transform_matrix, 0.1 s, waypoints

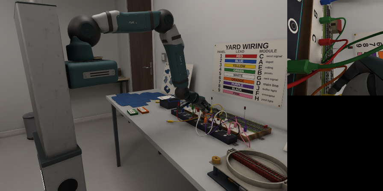R 690 -110 60, 44 -51 -74, 87 46 19, 1, tips 14 35 125, 16 58 126, 7 44 67. Base. Camera -174 -684 417, 56 79 -24, 81 -59 -4
matrix: -0.244 0.866 0.437 0.690 0.723 0.462 -0.513 -0.110 -0.646 0.191 -0.739 0.060; gripper: 0.001; thumb: 0.014 0.035 0.125; index: 0.016 0.058 0.126; middle: 0.007 0.044 0.067
base: 0.000 0.000 0.000

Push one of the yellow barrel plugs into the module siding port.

matrix: -0.243 0.867 0.435 0.690 0.723 0.461 -0.515 -0.110 -0.647 0.189 -0.739 0.059; gripper: 0.000; thumb: 0.015 0.042 0.123; index: 0.017 0.050 0.124
base: 0.000 0.000 -0.001
